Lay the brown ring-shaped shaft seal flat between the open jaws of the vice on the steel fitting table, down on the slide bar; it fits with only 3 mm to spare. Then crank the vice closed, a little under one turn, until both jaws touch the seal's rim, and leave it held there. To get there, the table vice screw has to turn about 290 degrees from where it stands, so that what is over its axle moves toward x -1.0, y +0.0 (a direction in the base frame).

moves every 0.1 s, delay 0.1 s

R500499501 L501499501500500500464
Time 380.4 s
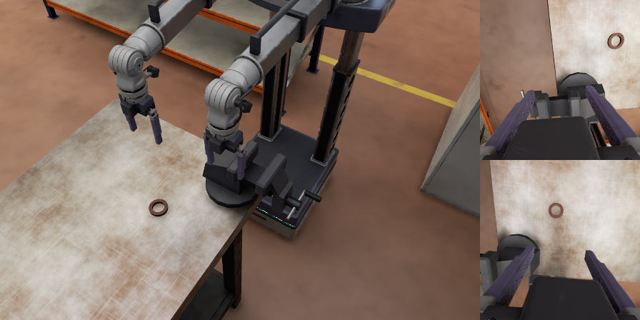C551 R436698431500600500415500553080e446636454 L491698402500600500415500553080e504636424

R501499501498499500500 L505499501500498502500
R501498500495498501500 L513498502501495504500
R502498500493498502500 L522498504502492507500
R502497499493497503500 L530497505502489510500
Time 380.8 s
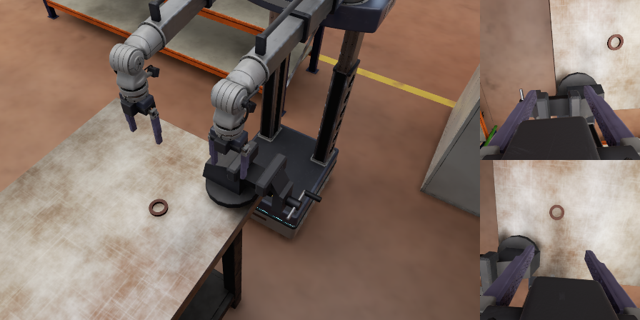C551 R436698431499600496414502551080e447636456 L494698402497600501413497549070e507636424

R502497499492497503500 L534496506502487512500
R502496499492497503500 L535495506503486512500
R501496500492497502500 L535493507503486512500
R501496500492497502500 L534492507502486512500
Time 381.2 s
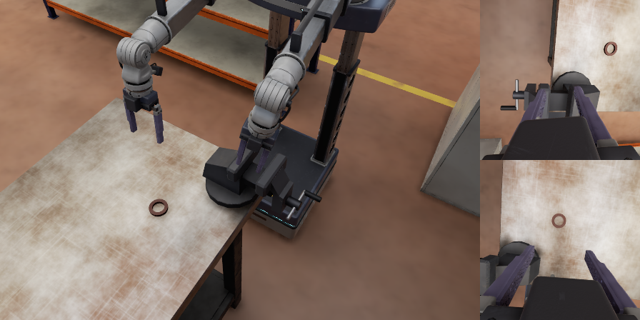C551 R436698431496599485412503547080e449636462 L507697404480598502407481532044e527636426

R501495499492497503500 L533491508502485513500
R501495500492498503500 L532490508502485513500
R501494500492498503500 L531489508502485513500
R500494500492498503500 L530488509502485512500
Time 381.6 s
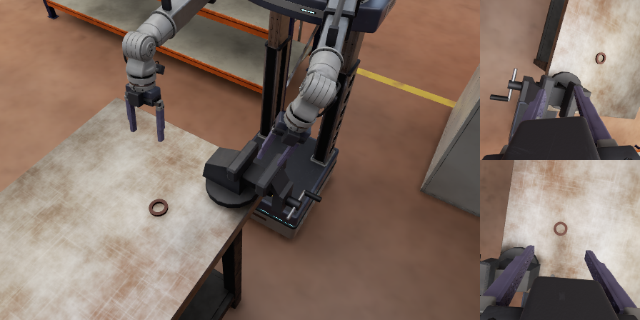C551 R437696430493596475410505544080e451636468 L520694407463593499408463512044e548636431

R501493500492497504500 L530487509502485512500
R501493500492497504500 L529486509502485512500
R501492500492497503500 L529485510501485513500
R501492500492498503500 L528484510501486513500
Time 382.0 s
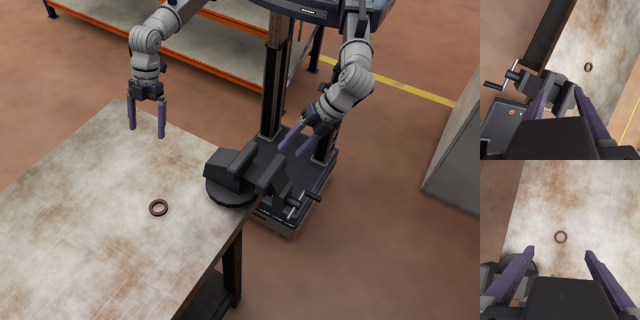C551 R437694430490593464408505540080e454636474 L532689411448585492415448492044e567636439

R500491501492498504500 L527483510501486513500
R501491501493498504500 L527483509501485513500
R501491502493498504500 L527482510501485513500
R501490502492498504500 L526481511501486513500
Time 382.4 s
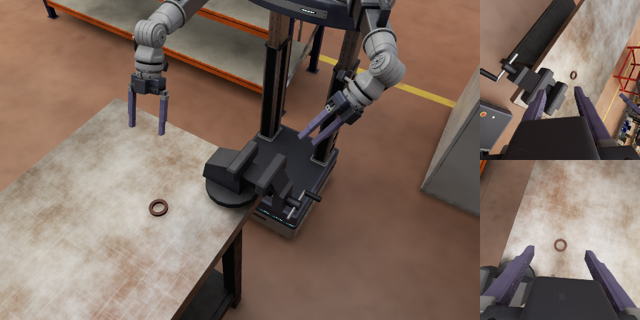C551 R437691429486588454407505536080e456636480 L544683414436575481429434475044e583636450

R500489502492498504500 L526480511500486513500
R500489502492498504500 L526480511500485513500
R500489502492499504500 L525480511500486512500
R501488503492499504500 L524480511500487512500
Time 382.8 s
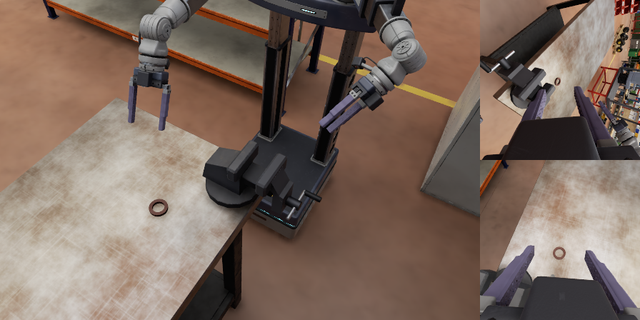C551 R438687430483582445406503533080e459636486 L554675418429563468449423462044e595636462

R501488503492499504500 L521482510500489511500
R501487503493498505500 L517485509500490509500
R500488503493499504500 L513488507500492507500
R500490503494499503500 L510490505500494505500
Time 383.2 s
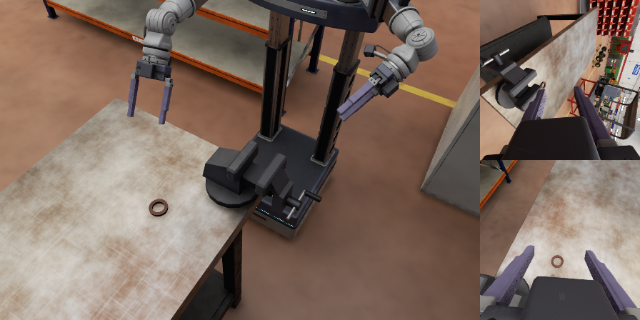C551 R438682431480574436405501531080e461636493 L563669422427552457467417456044e603636473

R500493502496499502500 L506493503499497503500
R500496501
hold
hold
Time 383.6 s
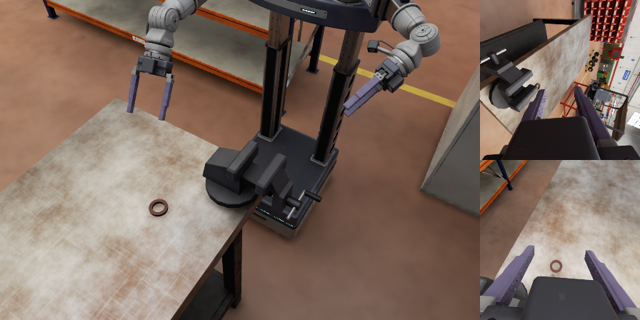C551 R438680432478571433405500531080e463636496 L565667423426549453472415455044e606636477

hold
hold
L499499501
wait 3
R500500501 L500500501
R500503501e501504500 L500503501e500504501
R499508500e501509500 L500507501e500509501
R499513500e501514500 L499512500e500514500
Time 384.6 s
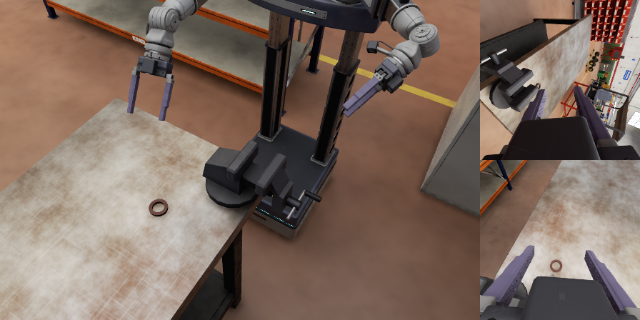C551 R438681432478571433405500531080e463636496 L565667424426549454472415455044e606636477

R499516500e501517500 L499516500e500517500
R500520501e501520500 L499520500e499520500
R500524501e500522499 L500524501e499522500
R500528501e500524497 L500528501e499524500
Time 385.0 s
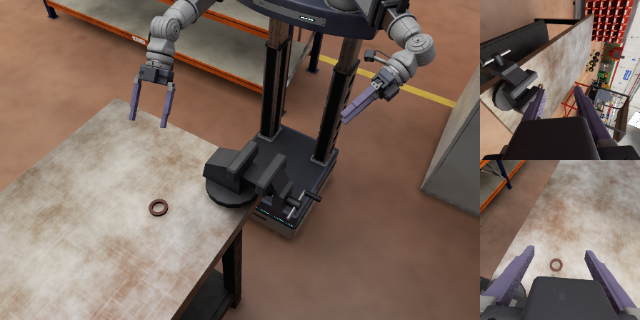C551 R438688432478571433405500531080e463642496 L564675423426549454472415455044e605642477

R500528500e500524497 L500528501e499524500
R499527500e500524498 L500527500e499524500
R499527501e500523499 L500526500e499523500
R499528501e500524499 L500527501e499524500
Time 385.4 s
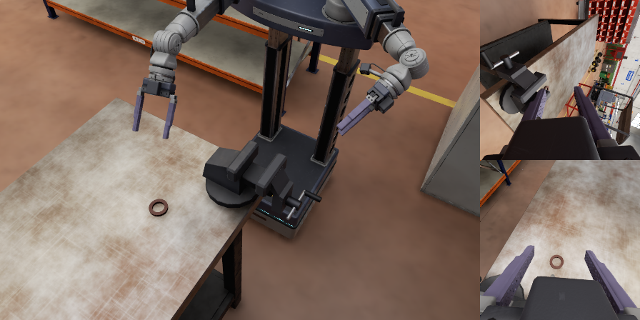C551 R438699432479572434405500531080e462652496 L565686423427551454470416454044e605652477

R500526501e501524499 L499526501e499524500
R500526500e501524499 L499525501e499524500
R500526500e501524500 L500525500e500524500
R500526500e500524499 L500525500e500524500
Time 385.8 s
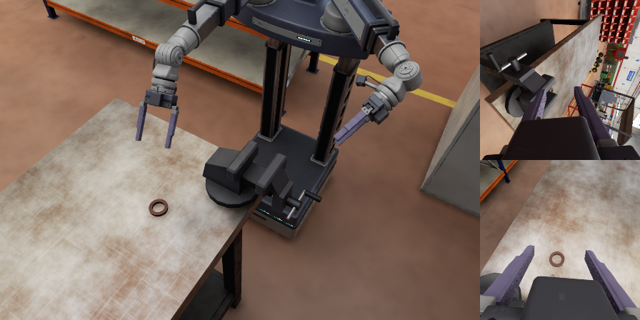C551 R438709432479572434405500531080e462662496 L564696424427551454470416454044e605662477

R500526501e500524500 L500526500e500524500
R500527501e500524500 L500526501e499524500
R499527501e500524499 L500526501e500524500
R499527500e500524499 L500526501e499524500
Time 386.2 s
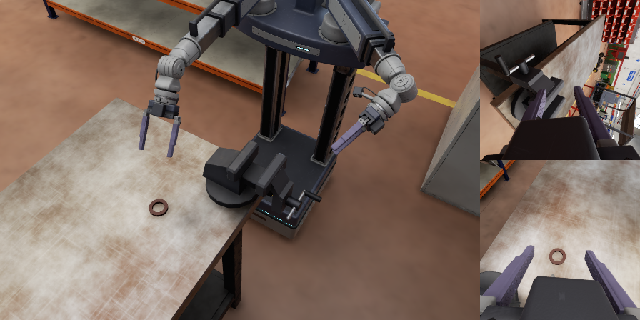C551 R438719432479572434405500530080e462672496 L565706424427551454470416454044e605672477

R499526500e500523499 L499525500e499523500
R500526500e501524500 L499525500e499524500
R500526501e501524500 L500525500e500524500
R500527501e501524500 L500526501e500524500
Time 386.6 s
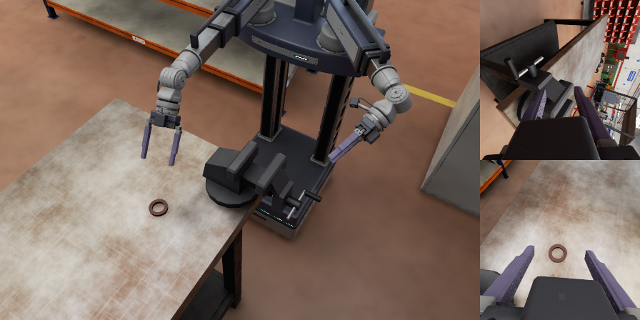C551 R438729432479572434405500531080e462682495 L564716423427551454470416454044e605682477

R500526501e501524500 L500526501e500524501
R499526500e500524500 L499526501e499524500
R500526500e500524500 L500525500e500524500
R500526500e500524499 L500525500e500524500
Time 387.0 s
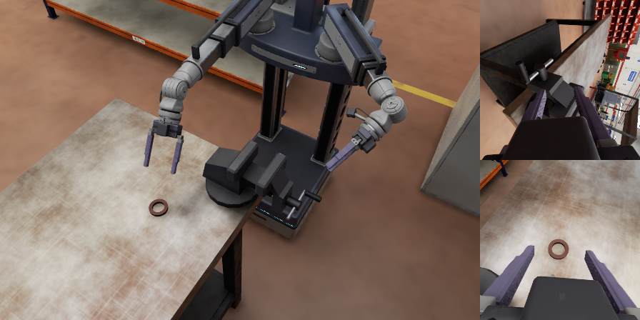C551 R438739432479572434405500531080e462692496 L564726424427551454470416454044e605692477

R500526501e501524500 L500525500e500524500
R499526501e500524500 L500525501e500524501
R499525501e500524500 L500525501e500524501
R500523500e501524501 L500523501e500524501
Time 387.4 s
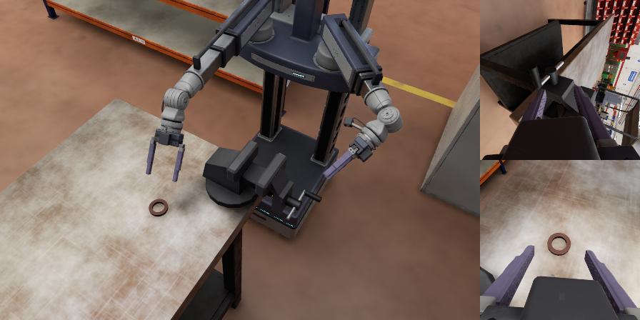C551 R438749432479572434405500531080e462702496 L565736424427551454471416454044e605702477

R500520500e502524502 L499519500e501524501
R500515500e502518502 L499514500e501518501
R500510501e501512501 L500510500e500512501
R500504501e501505500 Le500505501
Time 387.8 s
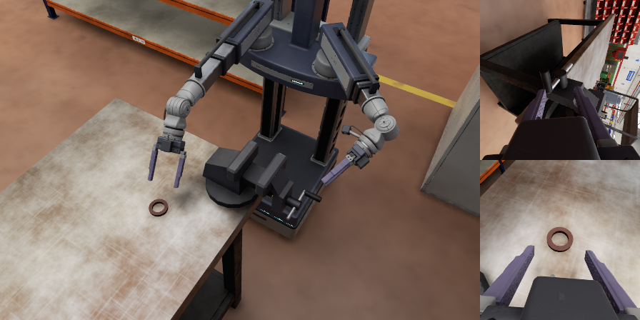C551 R438756432478571433405500531080e463712496 L564743423426549454472415455044e606712477

Re501502500 L500501501
hold
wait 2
R499498500 L500498500
R499495500 L500495500
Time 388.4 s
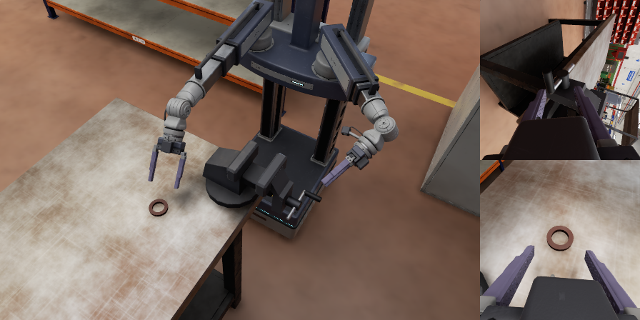C551 R438757432478571433405500531080e463713496 L565744424426549454472415455044e606713477

R500493500 L500493500
L500494501
R500498501
hold
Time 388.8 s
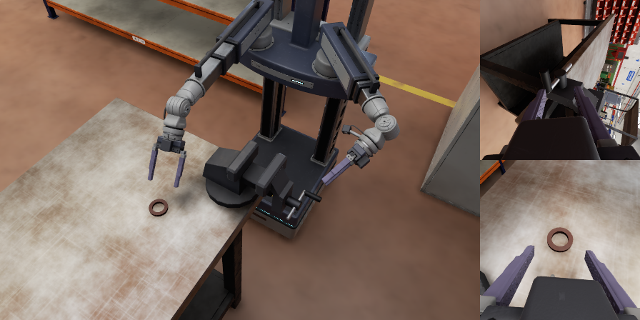C551 R438755432478571433405500531080e463711496 L565742424426549454472415455044e606711477

L499499500
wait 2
R499504497503500499500
R497510494507500498500
R496516488511500497500
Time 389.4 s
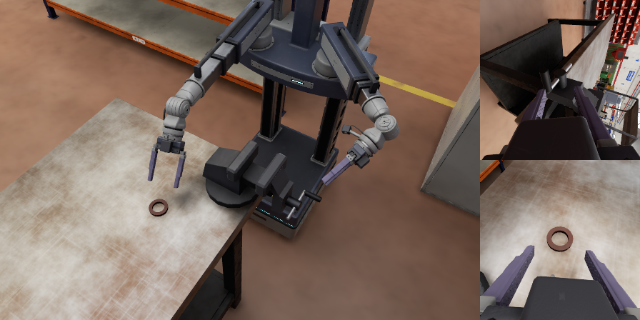C551 R438757431479573434405500530080e462711496 L565742424426549453472415455044e606711477

R495520485514500496500
R495520483516500495500
R494519484516500495500
R495516487515501495500
